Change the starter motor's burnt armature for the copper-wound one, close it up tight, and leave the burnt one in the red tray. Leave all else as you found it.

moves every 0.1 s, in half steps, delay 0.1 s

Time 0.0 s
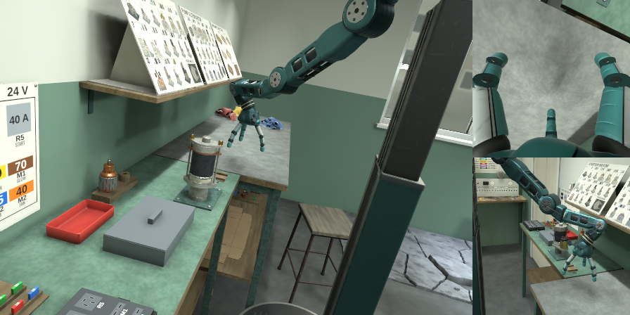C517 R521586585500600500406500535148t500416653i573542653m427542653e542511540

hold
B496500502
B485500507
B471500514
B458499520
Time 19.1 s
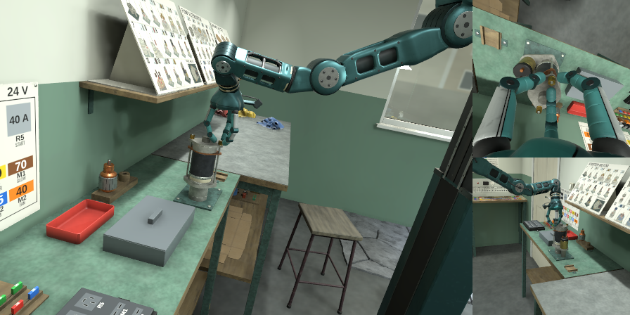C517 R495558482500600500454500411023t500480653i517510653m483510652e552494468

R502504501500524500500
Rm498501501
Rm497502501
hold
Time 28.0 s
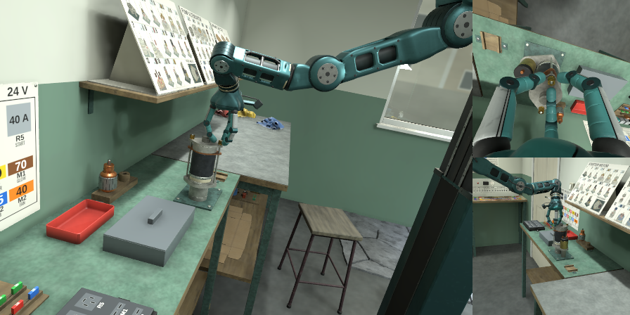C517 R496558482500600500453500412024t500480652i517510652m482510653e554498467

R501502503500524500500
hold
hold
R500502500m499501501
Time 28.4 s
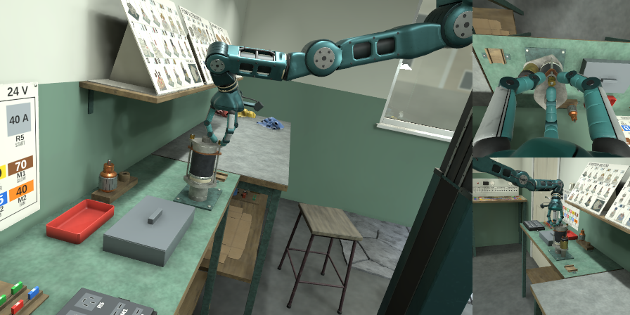C517 R496558482500600500439500420022t500480652i517510652m484509652e550489469

Rt500505500i496498500m503498500
hold
Rt500505500i496498500m504498500
Rt500505500i496498500m504498500
Rt500505500i496498500m504498500
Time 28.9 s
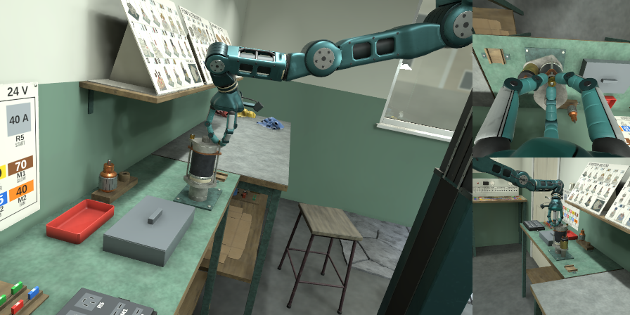C517 R496559482500600500440500420013t500486652i514508653m488507652e550489469

Rt500505500i500500499m502499500
Rt500505497i492495496m507496496
Rt500513492i481489488m518489488
Rt500521486i472484479m527484478
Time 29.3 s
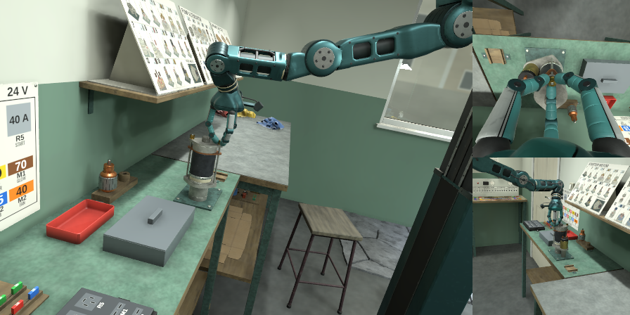C517 R496559482500600500440500420009t500488652i512507652m489506652e550489469

Ri472484479m528484478
R500498500500482500500m527485479
R500498500500454500500i474485480m526485480
R500498500500426500500
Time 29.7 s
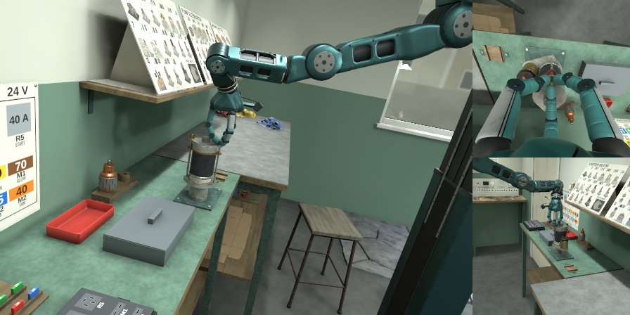C517 R496559482500600500453500412007t500489651i511506651m490506651e553495468

R500498500499404502500
R500498500499392502500
R501498498500388500500
R503498499500388500500
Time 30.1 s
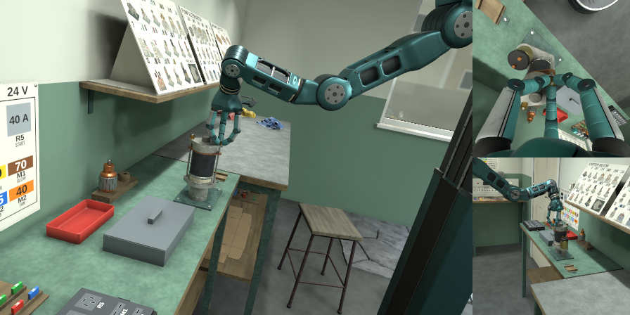C517 R495559482500600499526499403007t500489651i511506651m490506651e565512467

R502498501500386500500
R502498501499386502500
R504498502499388502500
R502498501499414502500
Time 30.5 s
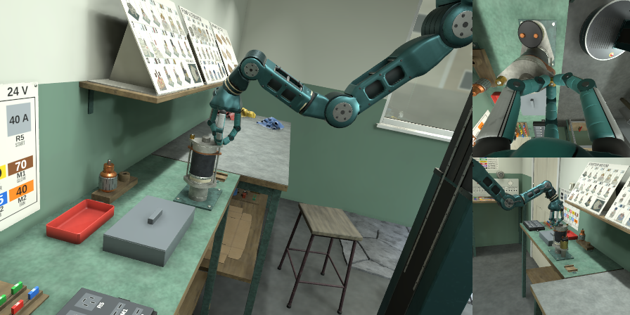C517 R495559481500600500589500454007t500489651i511506651m490506651e574521471

R501498503499456502500
hold
hold
R501498503498506499500t500515491i480489487m521488486
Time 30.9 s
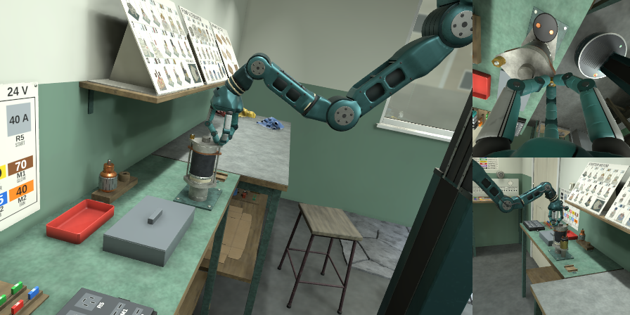C517 R495559481499600500596501473007t500489651i511506651m490506651e575522473

R501496503498512499500t500505497i493496496m508496496
R502494501500512500500t500499500i501500500m499500500
R502492501500510500500t500499500
R502490501500524500500t500499500i501501500m499501500
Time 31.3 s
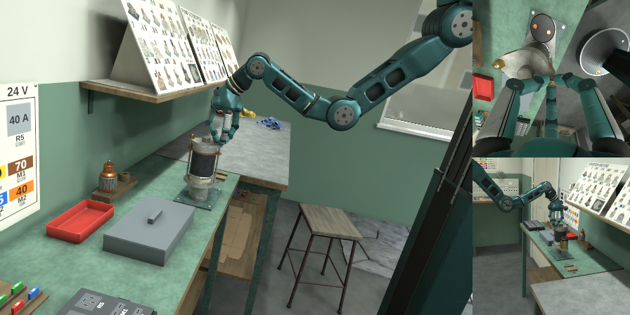C517 R495558482499600500594500465011t500487652i512507652m488507652e575522472

R502492501501548498500t500498500i502501500m499500499
R501496498501578498500t500495500i504502500m497502499
R499500497500600500500t500494500i504502500m496503499
R498500499500610500500m496502500
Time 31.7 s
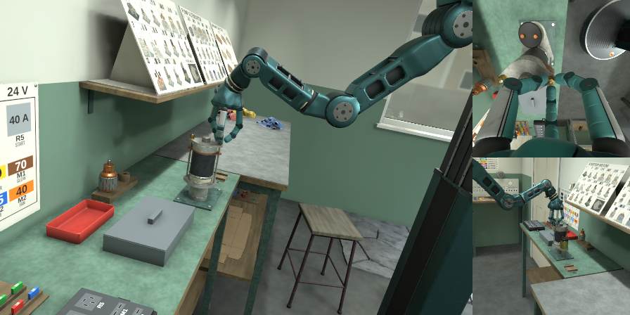C517 R496557482500600500564500423018t500483652i515509652m485509651e570518469

R500500500501612498500i502501501
R498500499501612498500t500499501i502501501m499501501
R498500499500608500500
R499502502502594501500
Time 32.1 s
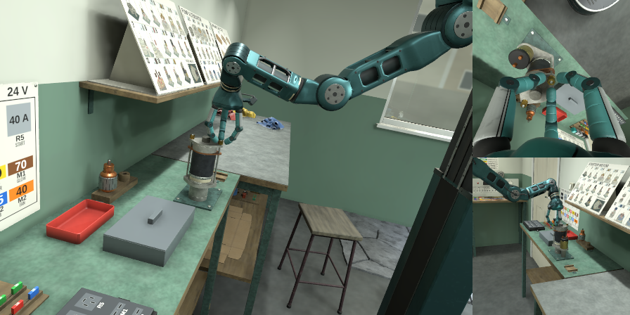C517 R496557481500600499487499401023t500480653i517510652m482510652e559505467

R499506502500576500500
R500508500500566500500
R500504500501548498500
R502502501501524498500
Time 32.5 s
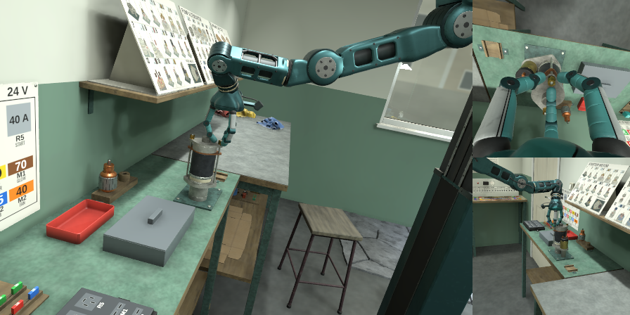C517 R496558481500600500444500417023t500480653i517510652m484510652e552494468

hold
Rm498501501
Rt500501500
Rt500506500i496498500m503498501
hold
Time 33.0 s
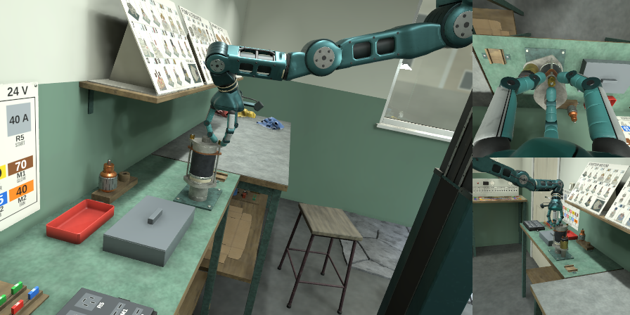C517 R496558482500600500439500420022t500481653i517510652m484509652e550489469

Rt500506500i496497500m504498500
Rt500506500i495497500m505497500
Rt500506500m505497500
Rt500502499i499499499m501499499
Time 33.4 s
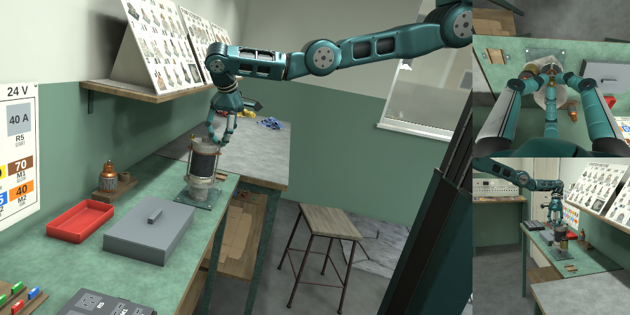C517 R496558482500600500440500420011t500488654i513508653m488507654e550489469

Rt500510494i488493492m512493492
Rt500518488i477487484m523487483
R498500499t500520487i475486482m525485481
Rt500519489i476486484m524486483
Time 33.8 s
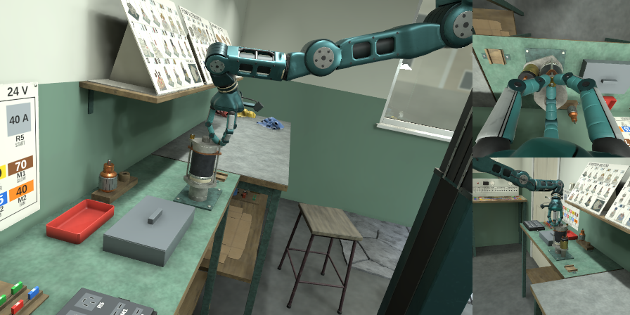C517 R496559482501600500440501420007t500490652i511507652m489506652e550488469

R498498499499482502500t500515491i480489487m520489487
R498498499499454502500t500515492i481489488
R498498499500426500500t500516490i479488486m521488486
R498498499500404500500t500519489i477487484m523487484
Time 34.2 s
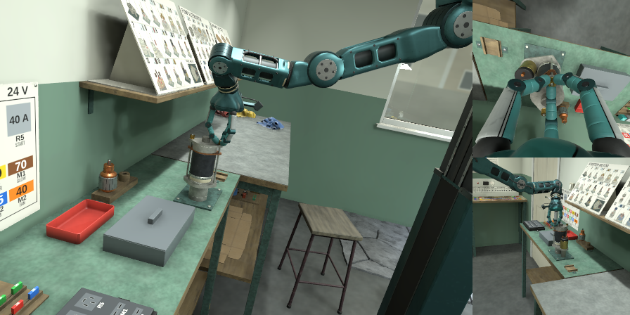C517 R496559482500600500459500409007t500489652i511507652m489506652e553496468

R500498500499392502500t500521487i474485481m526485481
R501498498499388502500t500522486i473485480m526485480
R501498498502388501500
R503498499502388501500
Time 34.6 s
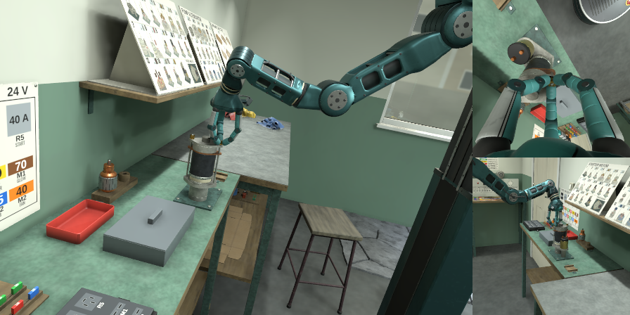C517 R495559482501600500545500411007t500490652i511506651m490506652e568515468

R503498499499388502500
R502498501497386501500
R502498501499412502500
R502498501499456502500
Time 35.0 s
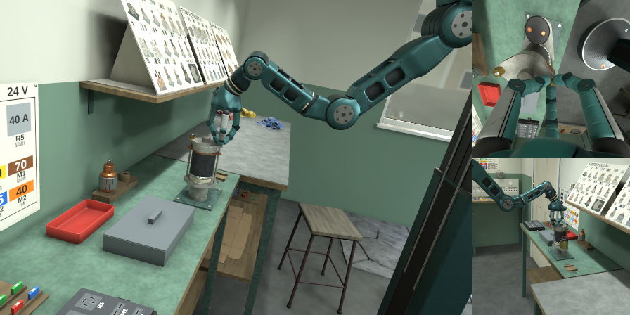C517 R495559482500600500593500462007t500490652i511506651m489506652e574521472

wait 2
Rt500516491i480489487m521488486
Rt500515492i481489488m519489487
R504498502
R506496502
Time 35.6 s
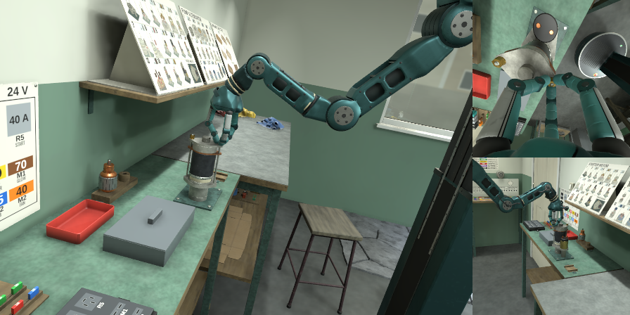C517 R495559482499600500596500473007t500489652i511506652m489506652e575522473

Rt500517491i480489487m521488486
Rt500519488i478487484m523486483
Rt500521487i475486482m526485481
Rt500522486i474485480m527484479
R506496502501504498500t500512494i486492492m515491491
R504496502501510498500t500499500i500500501m501500500
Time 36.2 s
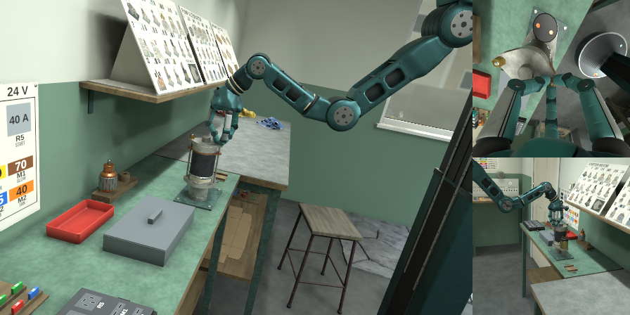C517 R495559482499600500596500472007t500489652i511506651m489506652e575522473

R504494502500510500500t500499500i501501500m499500500
R504492502500508500500t500498500i501501500m499501500
R504492502500518500500t500499499i502501499m499501499
R502494501500536500500t500498499i503502500m499501499
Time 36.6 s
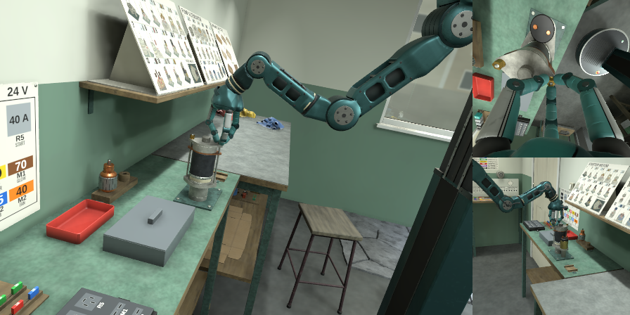C517 R496558482500600500594500467012t500486653i512507652m487508653e575522473

R500496500501560498500t500494499i505503500m496503499
R499498497501588498500t500493500m495503499
R499500497500606500500t500496500m497502500
R498500499500612500500t500499501
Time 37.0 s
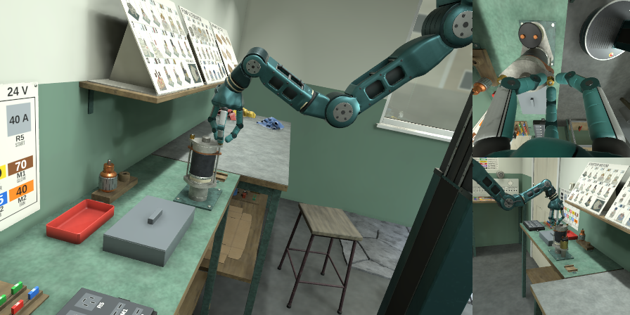C517 R496557482500600500571499430021t500481652i516509652m484510652e571519470

R500498500500612500500m500500501
R498498499503614499500i501500501
R499502502503604499500
R499504502500588500500
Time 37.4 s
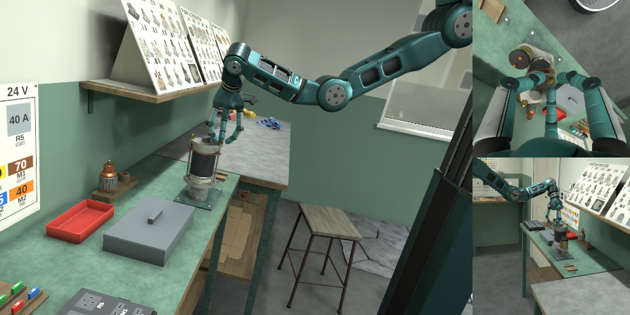C517 R496557482500600500486500401024t500480653i517510652m482510652e558504467

R500508500500578500500
R500506500500560500500
R502502501500530500500
hold
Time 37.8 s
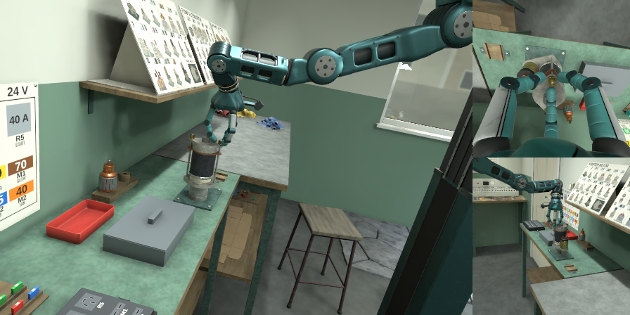C517 R496558482500600500440500420024t500480653i518510653m483510652e551491469

hold
hold
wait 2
R498502499
hold
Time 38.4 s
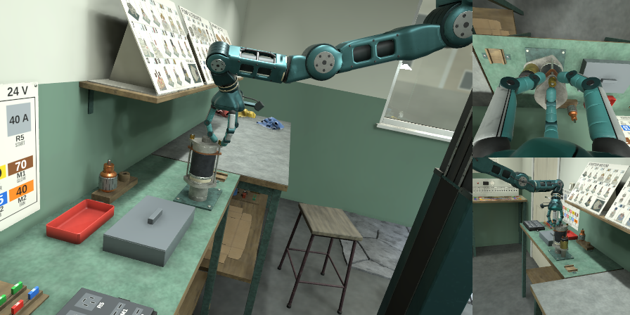C517 R496558482500600500440500420023t500480653i518510653m483510652e551491469

R498502499
hold
hold
Rt500503500i497498500m501499501
Rt500506500i495497500m503498501
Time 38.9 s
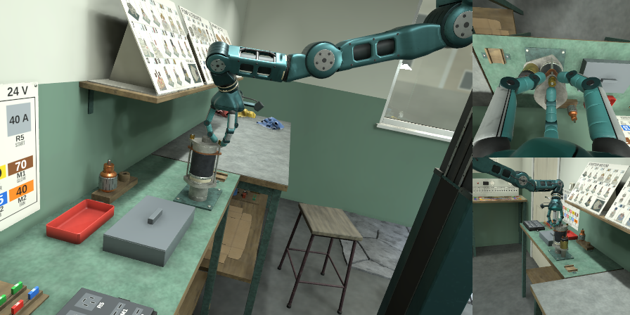C517 R496558482499600500440500420023t500480653i518510653m484509652e550490469

hold
Rt500506500i495497500m505497500
Rt500506500i495497500m505497500
Rt500506500i499499500m505497500
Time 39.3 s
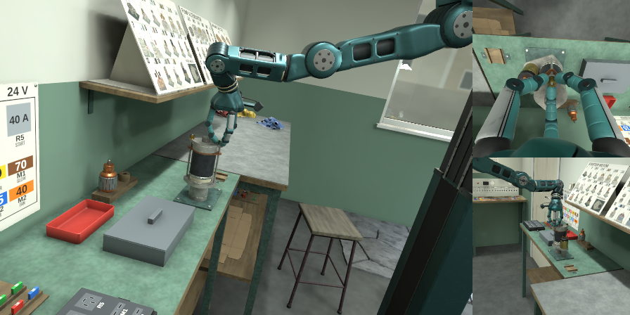C517 R496559482500600500440500420012t500487653i513508653m487507653e550490469

Rt500505497i493496496m506496496
Rt500513492i481489488m517490488
Rt500520487i472484480m526485480
Rt500516491i478487485m521488486
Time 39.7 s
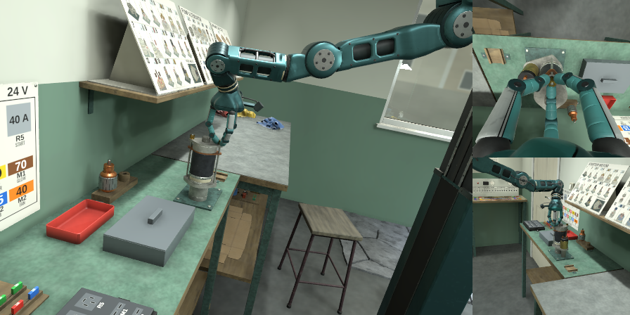C517 R496559482500600500440500420008t500489652i512507653m489506652e550490469

R500498500500494500500
R498498499500470500500
R498498499500440500500
R500498500500414500500
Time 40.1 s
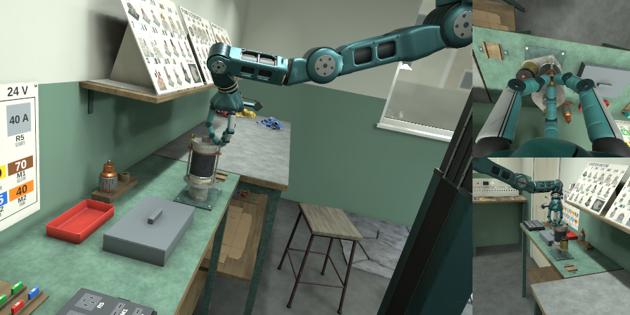C517 R496559482500600500459500409007t500489652i511507653m490506652e554497468

R500498500500396500500t500517489i476486483m522487484
R500498500500388500500t500520488i474485480m525486481
R503498499499388502500t500522487i471484478m527485479
R503498499499388502500t500521487m527485479
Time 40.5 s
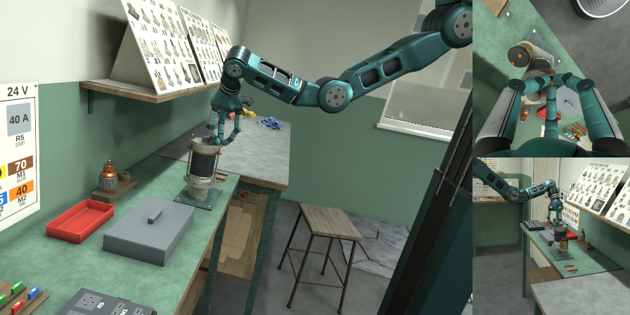C517 R495559482500600499536499407007t500489652i511506652m490506652e566514468

R502498501500388500500
R502498501500386500500
R504498502499394502500
R502498501499434502500
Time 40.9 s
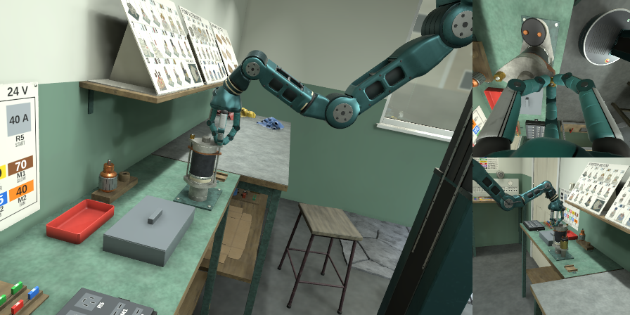C517 R495559481501600500589499454007t500489652i511506652m490506652e573520471

R502498501499476502500
hold
Rt500516491i478488485m521488485
Rt500511494i484491491m515491491
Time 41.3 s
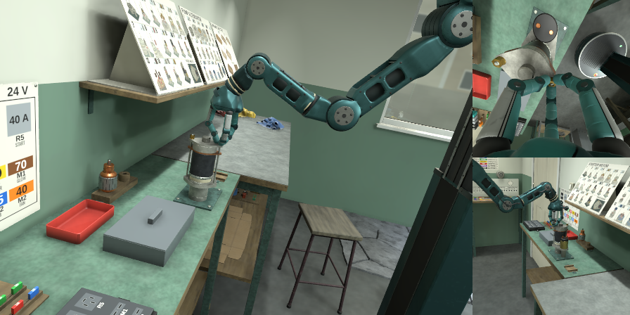C517 R495559481499600500596501472007t500489652i511506652m490506652e575522473

R501498503500506500500t500504498i494497497m506497497
R501496503500510500500t500499500i500500499m499500500
R502494501500510500500t500499500i501500500
R502494501500510500500t500499499i501501499m499500499
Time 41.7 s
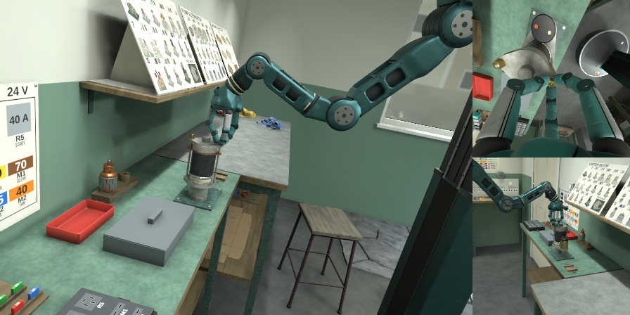C517 R495558482499600500595501468010t500487652i512507653m487507653e575522473

R502492501500526500500t500498499i502501500m499500499
R500492500499548497500t500494500i505503500m496502499
R501496498499576497500t500493500m495503499
R501500498501598498500t500495501m496502500
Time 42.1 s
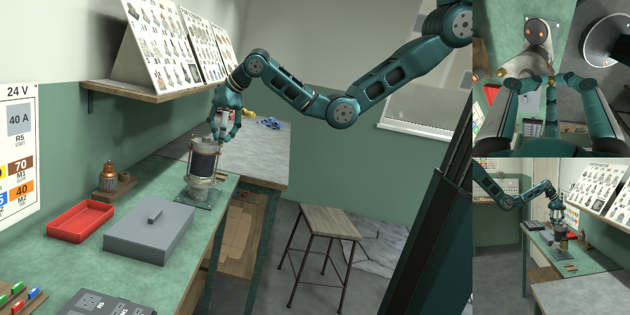C517 R496557482500600499583499444017t500483652i515508652m485509652e573521471

R498500499502610501500i502501500
R498500499502612501500
R498500499500612500500
R500500500501610498500
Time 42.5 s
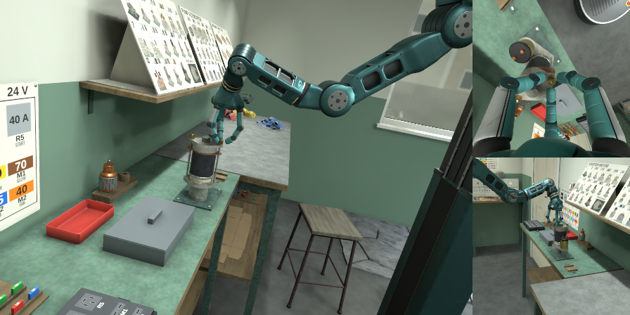C517 R496557482500600499507499400024t500480653i517510652m482510652e562509467

R499502502501594498500
R499506502500578500500
R500508500500568500500
R500504500500548500500
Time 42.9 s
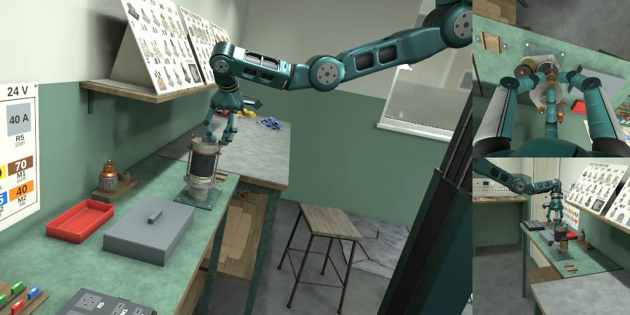C517 R496558482500600500452500412024t500480653i517510652m482510652e554498468

hold
R500502500500504500500
Rm499501501
Rt500502500i499500500
Rt500505500i496498500m503498501
Rt500505500
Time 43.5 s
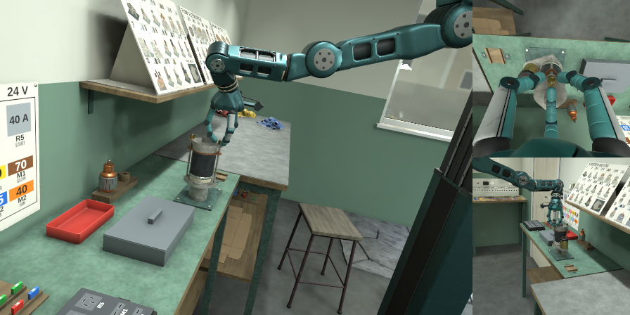C517 R496558482500600500440500420022t500481653i517510652m484509652e550490469

Rt500505500i496498500m504498500
Rt500505500i496497500m505497500
Rt500505500i496498500m505497500
Rt500501500i499500500
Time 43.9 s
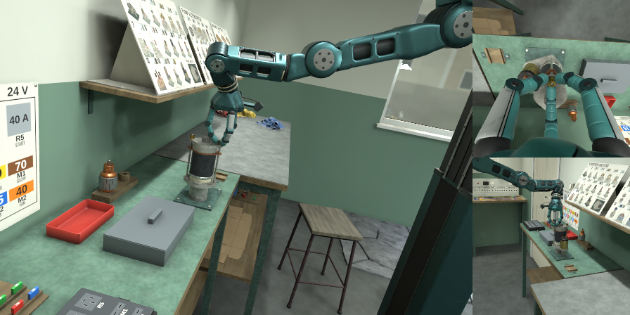C517 R496559482500600500440500420013t500486653i513508653m487507653e550490469

Rt500507496i492495495m508495495
Rt500515491i481489487m518489487
Rt500518490i478488486m521488485
Rt500516491i480488487
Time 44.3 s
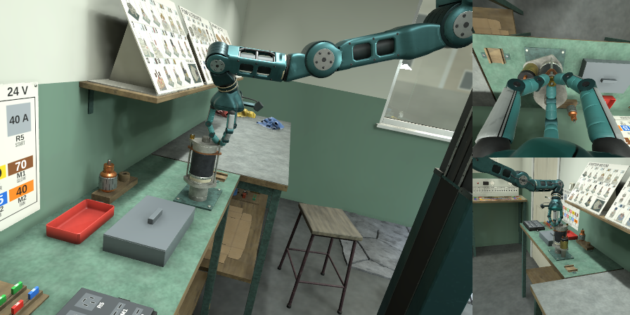C517 R496559482500600500440500420008t500488652i512507652m489506652e550490469

R500498500500478500500m519489487
R500498500500448500500
R500498500500420500500
R500498500500400500500t500516491i480488487m520489486
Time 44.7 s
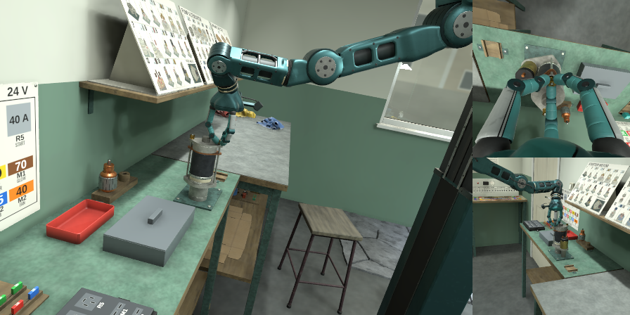C517 R495559482500600500455500411007t500489652i511507652m490506652e553496468

R500498500500392500500t500518489i477487484m522487483
R502498501500388500500t500521488i475485482m525486481
R502498501499388502500t500522487i473484480m526485480
R502498501499386502500
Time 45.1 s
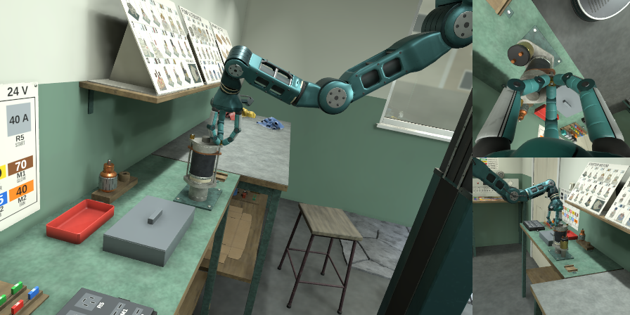C517 R495559482501600500540499408007t500489652i511506652m490506652e568516468

R504498502499386502500m526485479
R504498502500388500500i474485480
R502498501500422500500
R501498503499466502500
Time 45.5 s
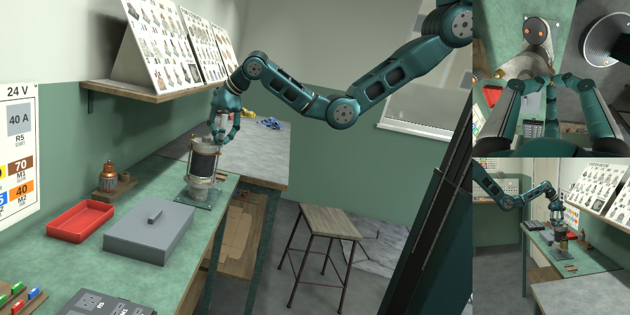C517 R495559481501600501594500465007t500489652i511506651m490506652e575522472

R501498503499492502500
hold
Rt500519488i476486483m524486482
R501498503498506499500t500509495i489493493m512493493
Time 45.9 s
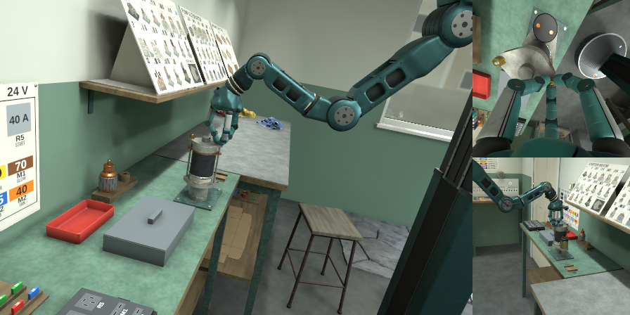C517 R495559481499600501596501473007t500489652i511506651m490506652e575522473

R501496503498510499500t500499500i500500501m500500501
R501494503500510500500t500499500i501501500m499500500
R502494501500508500500t500499500i501501500m499500500
R502494501500520500500t500498499i502501499m499500498
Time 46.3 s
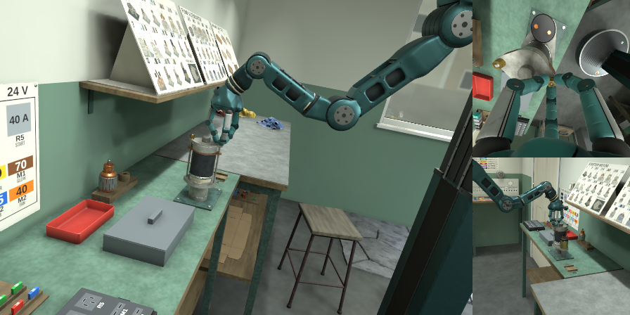C517 R495558482499600500595501468011t500487652i512507652m487507653e575522473

R500494500501540498500t500496500i503502500m498501499
R501496498499568497500t500493500i504503500m496502499
R501498498500594500500m496503500
R500500500500608500500t500497500m497502500
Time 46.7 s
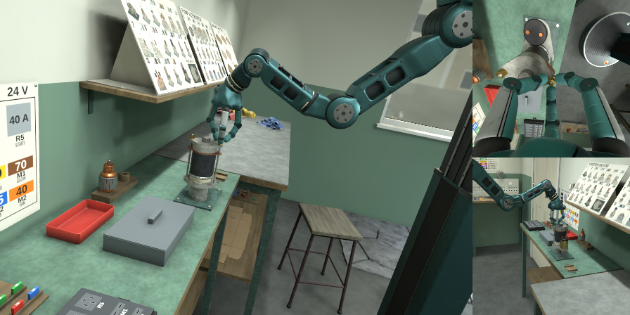C517 R496557482500600500581500442017t500483652i515508652m485509652e572520471

R498500499501612498500i502501500
R498498499501614498500
R498498499502612501500
R500502500502598501500
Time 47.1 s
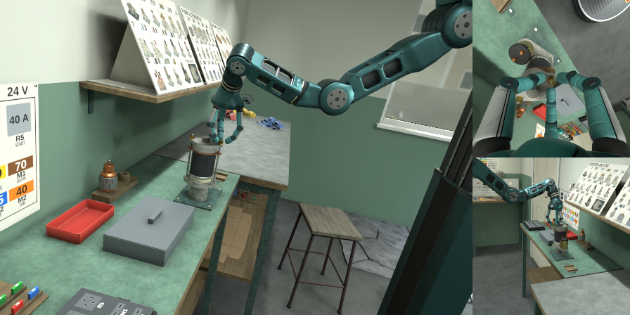C517 R496557482500600499513499401024t500480652i517510652m482510652e563510467

R500506500501582498500
R499508502500572500500
R499506502500556500500
R502502501500528500500
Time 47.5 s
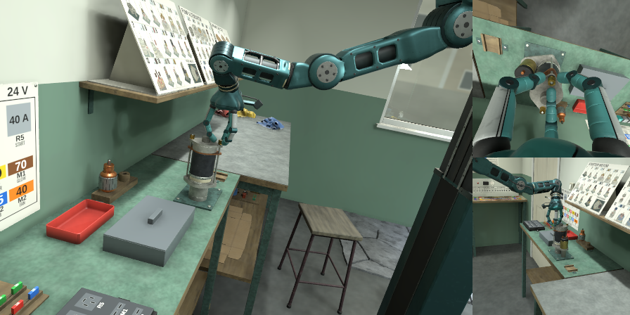C517 R495558482500600500450500413024t500480652i518510652m482510652e553495468

Rm499501501
R500502500
Rm499501501
hold
